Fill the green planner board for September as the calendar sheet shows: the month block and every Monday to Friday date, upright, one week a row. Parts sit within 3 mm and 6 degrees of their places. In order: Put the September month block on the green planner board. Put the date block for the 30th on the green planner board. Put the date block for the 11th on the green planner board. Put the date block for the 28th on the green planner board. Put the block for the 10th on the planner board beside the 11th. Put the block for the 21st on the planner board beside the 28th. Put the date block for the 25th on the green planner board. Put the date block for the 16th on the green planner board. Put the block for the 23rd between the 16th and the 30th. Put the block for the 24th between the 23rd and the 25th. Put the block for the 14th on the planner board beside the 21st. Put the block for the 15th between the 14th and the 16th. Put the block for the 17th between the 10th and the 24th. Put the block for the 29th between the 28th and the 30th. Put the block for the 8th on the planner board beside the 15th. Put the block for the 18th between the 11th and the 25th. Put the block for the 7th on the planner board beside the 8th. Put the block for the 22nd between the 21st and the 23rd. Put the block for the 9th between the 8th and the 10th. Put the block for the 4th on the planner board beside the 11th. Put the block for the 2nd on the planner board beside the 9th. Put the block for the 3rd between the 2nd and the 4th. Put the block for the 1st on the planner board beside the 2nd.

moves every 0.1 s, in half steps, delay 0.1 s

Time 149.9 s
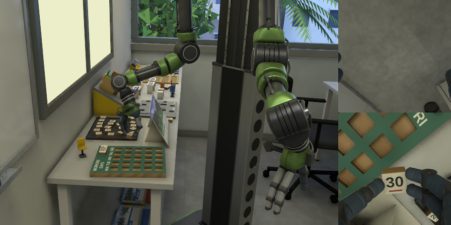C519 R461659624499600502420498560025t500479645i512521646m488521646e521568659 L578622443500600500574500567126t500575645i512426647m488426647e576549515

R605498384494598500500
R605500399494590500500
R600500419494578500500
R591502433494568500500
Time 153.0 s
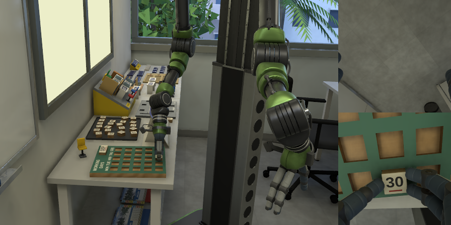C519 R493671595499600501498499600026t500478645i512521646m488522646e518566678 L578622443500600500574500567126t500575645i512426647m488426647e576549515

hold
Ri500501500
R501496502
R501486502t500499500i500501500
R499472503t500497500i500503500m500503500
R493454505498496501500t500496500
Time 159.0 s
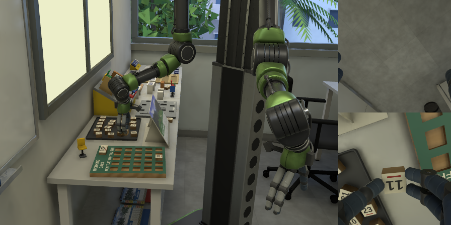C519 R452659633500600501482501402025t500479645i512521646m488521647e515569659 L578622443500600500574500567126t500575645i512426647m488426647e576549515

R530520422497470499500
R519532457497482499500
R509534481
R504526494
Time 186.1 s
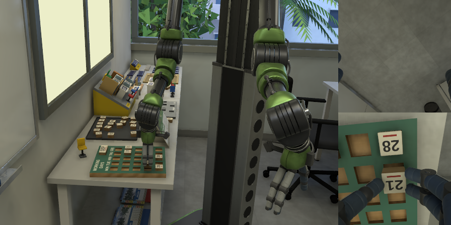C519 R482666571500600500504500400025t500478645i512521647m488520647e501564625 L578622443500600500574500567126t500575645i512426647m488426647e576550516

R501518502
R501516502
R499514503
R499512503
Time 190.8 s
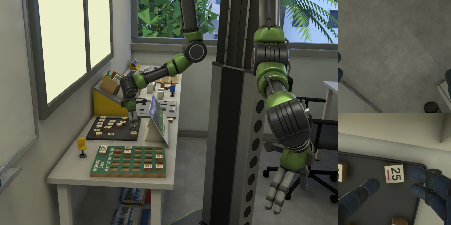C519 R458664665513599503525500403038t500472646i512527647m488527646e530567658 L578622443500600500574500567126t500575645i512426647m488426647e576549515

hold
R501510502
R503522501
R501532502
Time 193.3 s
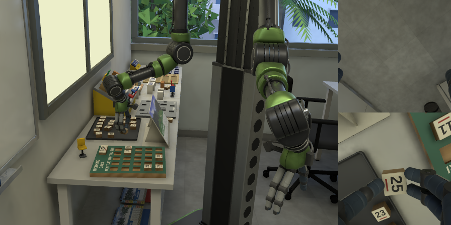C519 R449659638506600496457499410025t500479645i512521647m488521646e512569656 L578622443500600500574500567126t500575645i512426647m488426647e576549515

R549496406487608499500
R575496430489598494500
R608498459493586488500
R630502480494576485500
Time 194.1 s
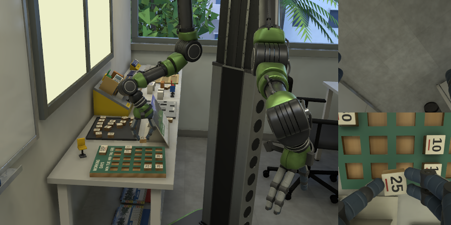C519 R476660617500599487400499491025t500479645i512521647m488521646e524568664 L579622443500600500574500567126t500575645i512426647m488426647e576549515

R514526503
R503514503499502498500
hold
hold
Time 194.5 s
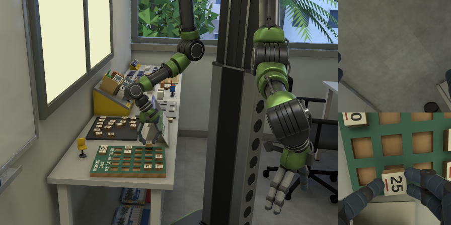C519 R481665618500599486400500496025t500479645i512521647m488521646e526567666 L578622443500600500574500567126t500575645i512426647m488426647e576549515

hold
R501504502500502500500
R501510502500504500500
R500518500
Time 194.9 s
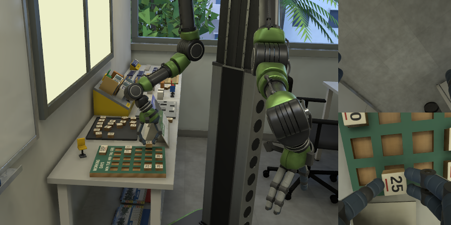C519 R481665618501599486400500497025t500479645i512521647m488521646e526567665 L578622443500600500574500567126t500575645i512426647m488426647e576549515

R501520502
R501520502
R501516502
R501514502
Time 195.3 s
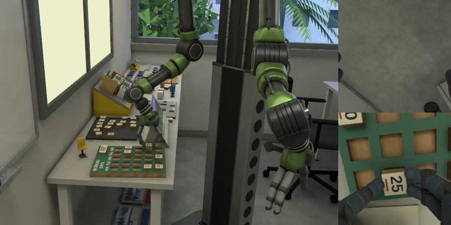C519 R481668617501599486400500499025t500479645i512521647m488521646e524567665 L578622443500600500574500567126t500575645i512426647m488426647e576549515

R499512503
hold
hold
R501500502
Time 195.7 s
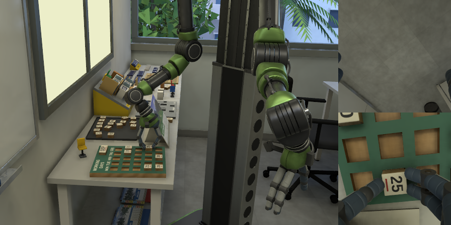C519 R481671617500599486400500499025t500479645i512521647m488521646e523568664 L578622443500600500574500567126t500575645i512426647m488426647e576549515

hold
hold
Rt500505499i500495499m500496499
Rt500499500i500499500m500499500
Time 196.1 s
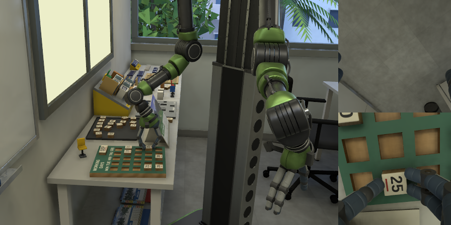C519 R481671617500599486400500499025t500479645i512521647m488521646e523568664 L578622443500600500574500567126t500575645i512426647m488426647e576549515

Rt500499500i500502500m500502500
Rt500498500i500503500m500503500
Rt500498500
hold
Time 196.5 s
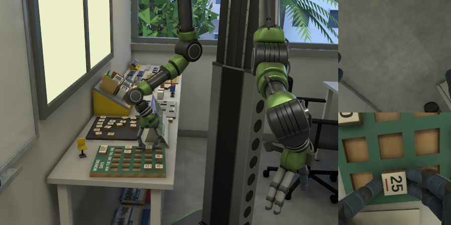C519 R481671617500599486400500499029t500477645i512523647m488523646e523568664 L578622443500600500574500567126t500575645i512426647m488426647e576549515

Ri500502500
Rt500499500
R499492503
R499478503t500499500
R495462504500502500500t500497500i500502500m500502500
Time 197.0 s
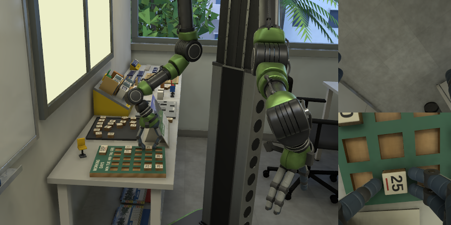C519 R481670617501599486400500498033t500475645i512525647m488525646e523568664 L578622443500600500574500567126t500575645i512426647m488426647e576549515

R484448504500504500500
R458450509500508500500m500502500
R424464515501514497500
R391482524501520497500
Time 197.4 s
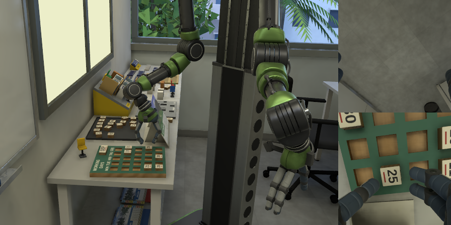C519 R478663618500599486400500501038t500472646i512527647m488526646e526567665 L578622443500600500574500567126t500575645i512426647m488426647e576549515

R366494532503526497500
R356498545503532497500
R355500559505538496500
R370500578505546496500
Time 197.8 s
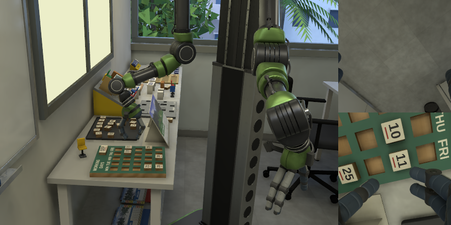C519 R457661622500599487401502515038t500472646i512527647m488527646e514569656 L578622443500600500574500567126t500575645i512426647m488426647e576549515

R394500599507550495500
R423502621507556495500
R450502638507560495500
R474502650507564495500
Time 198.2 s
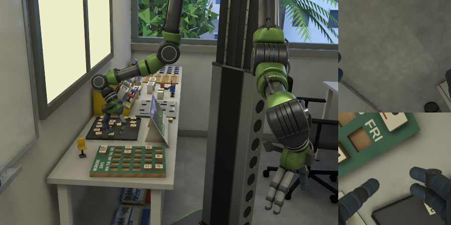C519 R437661638501599490410505542038t500472646i512527647m488527646e499569654 L578622443500600500574500567126t500575645i512426647m488426647e576549516

R492502655507564497500
R508502657507562497500
R518504657507562497500
R531504656507560497500
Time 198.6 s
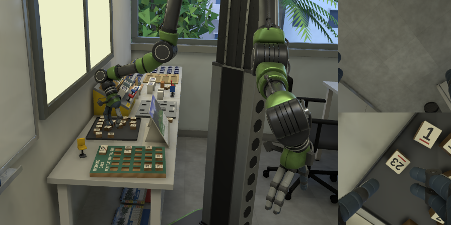C519 R434661664500600493432505573038t500472646i512527647m488527646e496568659 L578622443500600500574500567126t500575645i512426647m488426647e576549515

R541504654507558497500
R550502650507556497500
R559502646507554497500
R563502640507550497500
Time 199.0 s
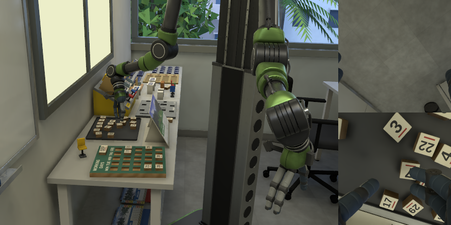C519 R440662690500600496461504592038t500472646i512527647m488527646e496568664 L578622443500600500574500567126t500575645i512426647m488426647e576549515

R563504630506546500500
R557508604506536500500
R543512575504526500500
R527512543504514498500
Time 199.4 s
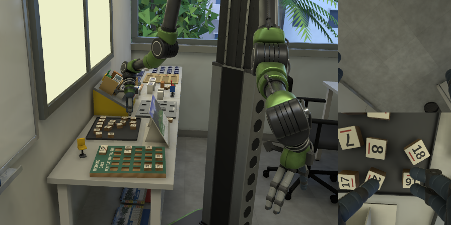C519 R450663713499600499488501599038t500472646i512527647m488527646e496567672 L578622443500600500574500567126t500575645i512426647m488426647e576549515

R511508521
R504504509
hold
hold
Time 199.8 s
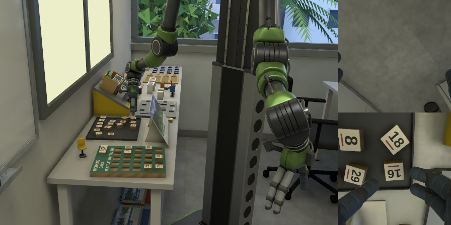C519 R453664718500600500494500600038t500472646i512527647m488527646e495566674 L578622443500600500574500567126t500575645i512426647m488426647e576549515

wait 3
R502500499
hold
hold
R500500500
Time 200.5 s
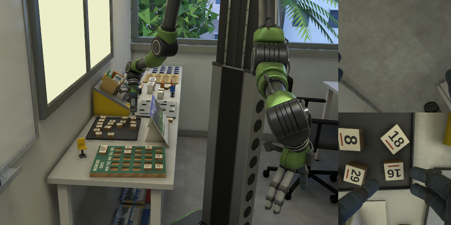C519 R453664718500600500494500600038t500472646i512527647m488527646e495566674 L578622443500600500574500567126t500575645i512426647m488426647e576549515

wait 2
R501510502498502501500
R501522502
R501532502
R501536502
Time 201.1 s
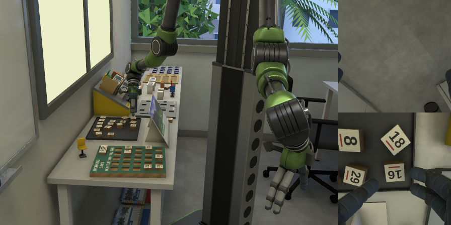C519 R453666718500600500495500600038t500472646i512527647m488527646e495566675 L578622443500600500574500567126t500575645i512426647m488426647e576549515

R499532503
R500526500t500504500i500495499m500496500
R500518500t500505500i500494500m500495500
R502512499t500505500
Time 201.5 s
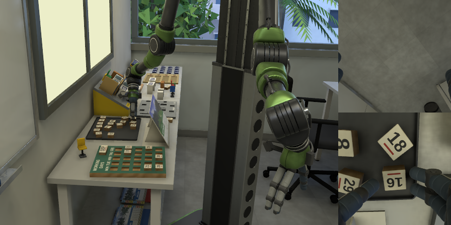C519 R453672718500600500495500600037t500472646i512526647m488526646e492564679 L578622443500600500574500567126t500575645i512426647m488426647e576549515

Rt500505500i500495500m500495500
Rt500505500i500494500m500495500
R501500502t500501500i500499500m500499500
R501498502t500505498i500496498m500497499
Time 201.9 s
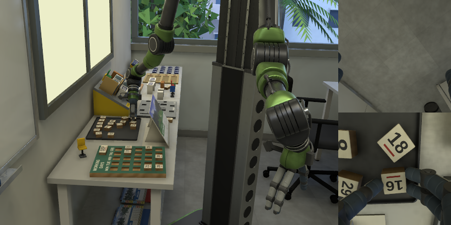C519 R453673718500600500495500600027t500477646i512521647m488521647e491564680 L578622443500600500574500567126t500575645i512426647m488426647e576549515

R501492502t500509497i500493497m500494498
R501478502t500512496i500491497m500492497
R501454502t500511496
R502434495500498500500i500491497m500492497
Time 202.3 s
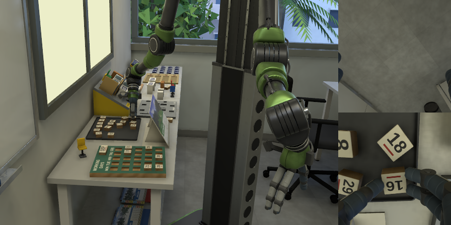C519 R453671718500600500495500600026t500478645i512521647m488521646e492564679 L578622443500600500574500567126t500575645i512426647m488426647e576549515

R500434480500486500500
R500446459500472500500t500510497
R496468424503446501500
R495484389505422502500
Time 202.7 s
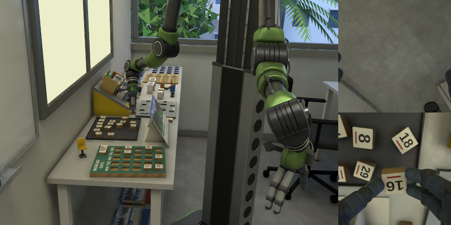C519 R453660714500600500485500599025t500479645i512521647m488521646e497567671 L578622443500600500574500567126t500575645i512426647m488426647e576549515

R495496363507402506500
R497498349507394506500
R503498342504388505500
R508498343503388503500
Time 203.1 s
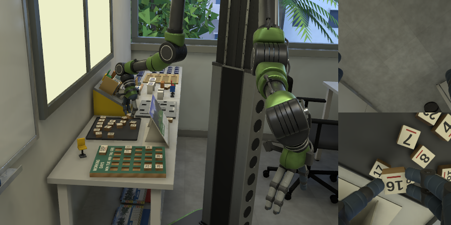C519 R451659690496600504434495575025t500479645i512521647m488521646e505569658 L578622443500600500574500567126t500575645i512426647m488426647e576549515

R512498347501388502500
R513500351500390500500
R515500355500392500500
R516500359500396500500
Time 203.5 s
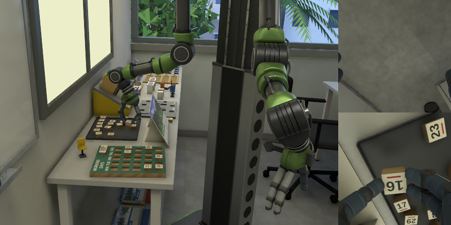C519 R453659663494600502402494518025t500479645i512521647m488521646e517569653 L578622443500600500574500567126t500575645i512426647m488426647e576549515

R520500361498398501500
R524500362497398499500
R529500362499398498500
R532498359499396498500
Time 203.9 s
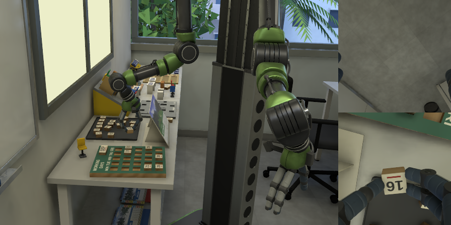C519 R456659642494600499407494465025t500479645i512521646m488521646e520569658 L578622443500600500574500567126t500575645i512426647m488426647e576549515

R535498355499394498500
R539498351501390497500
R542500352503392497500
R543500360505398496500
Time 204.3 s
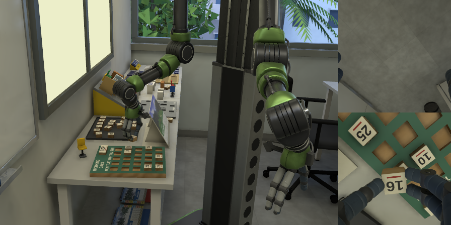C519 R463659615496600498453496412025t500479645i512521646m488521646e513569659 L578622443500600500574500567126t500575645i512426647m488426647e576549515

R538508384505416496500
R530518416505438496500
R518530451503462497500
R508534477
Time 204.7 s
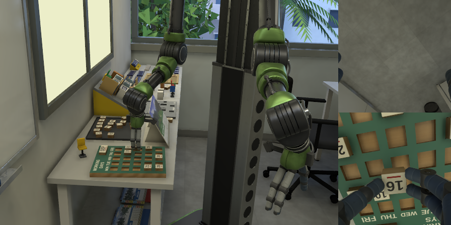C519 R469661596499600500498500400025t500479645i512521646m488521646e506569649 L578622443500600500574500567126t500575645i512426647m488426647e576549515

R504526494
hold
hold
hold
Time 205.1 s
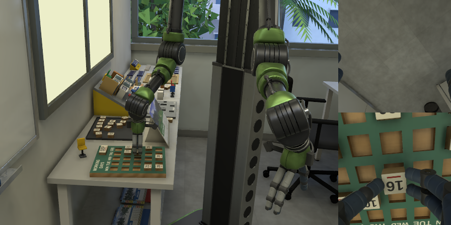C519 R470665594500600501503501400025t500479645i512521646m488521646e504569645 L578622443500600500574500567126t500575645i512426647m488426647e576550516

hold
R499504503
R499510503498502501500
R499518503500504500500
R499520503
R499520503
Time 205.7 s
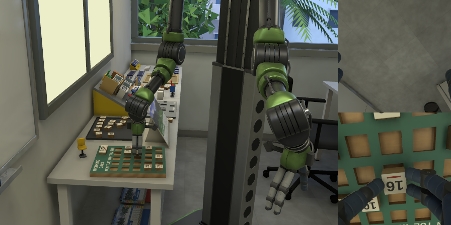C519 R470666594500600500502500400025t500479645i512521646m488521646e504569644 L578622443500600500574500567126t500575645i512426647m488426647e576549516

R501516502
R501514502
R501512502
R499508503
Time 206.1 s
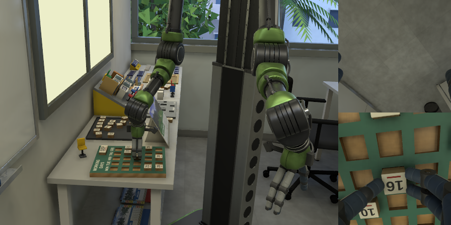C519 R470670594500600501501501400025t500479645i512521646m488521646e503568642 L578622443500600500574500567126t500575645i512426647m488426647e576549516

hold
R501502502
R501500502
hold
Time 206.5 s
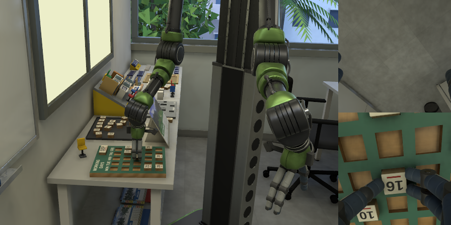C519 R470671594500600501501501400025t500479645i512521646m488521646e502568641 L578622443500600500574500567126t500575645i512426647m488426647e576549516

hold
Rt500505499i500495499m500496499
Rt500500499i500499500m500499500
Rt500499500i500502500m500502500
Rt500498500i500503500m500503500
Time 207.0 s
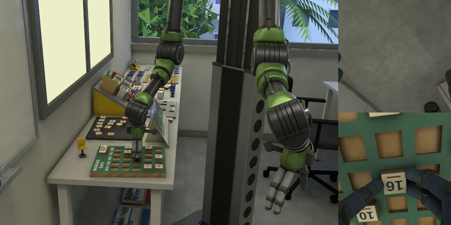C519 R470671594500600501501501400027t500478645i512521647m488521646e502568641 L578622443500600500574500567126t500575645i512426647m488426647e576549516

hold
hold
R501494502t500499500
R501482502
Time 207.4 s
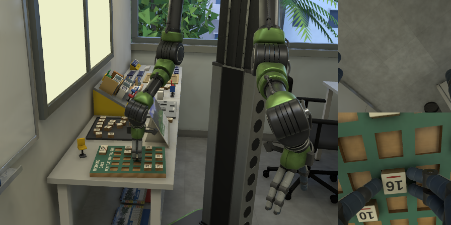C519 R470671594500600501501501400031t500476645i512524647m488524646e502568641 L578622443500600500574500567126t500575645i512426647m488426647e576549516

R498464505t500498500i500502500m500502500
R496448510t500497500i500503500
R487446525m500502500
R474460548
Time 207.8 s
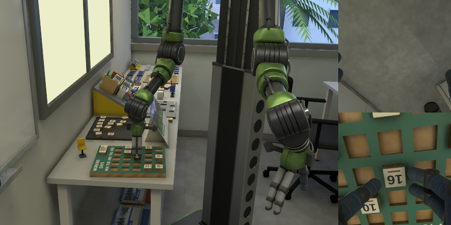C519 R469666594500600500502500400034t500474645i512525647m488525646e504569644 L578622443500600500574500567126t500575645i512426647m488426647e576549516

R456480577
R439494604m500501500
R429500621
R425502631
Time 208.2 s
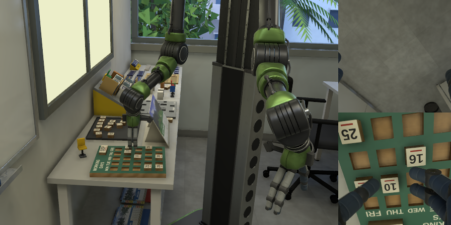C519 R463661605500600500501500400037t500472645i512527647m488527646e507569652 L578622443500600500574500567126t500575645i512426647m488426647e576549516

R422504635
R422504635501502502500
R422504635
R420504635
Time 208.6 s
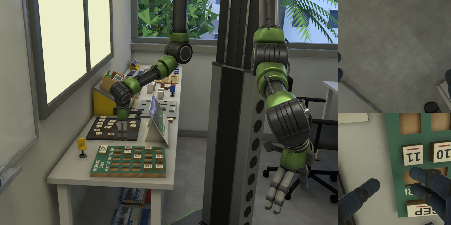C519 R450661627501600500501500400038t500472645i512527647m488527646e512569657 L578622443500600500574500567126t500575645i512426647m488426647e576549515

R423504632
R428506623
R440508601
R457514574
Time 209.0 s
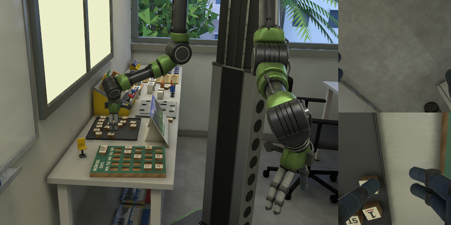C519 R437662649501600499500499400038t500472645i512527647m488527646e511569655 L578622443500600500574500567126t500575645i512426647m488426647e576549515

R473512544
R488508523
hold
hold
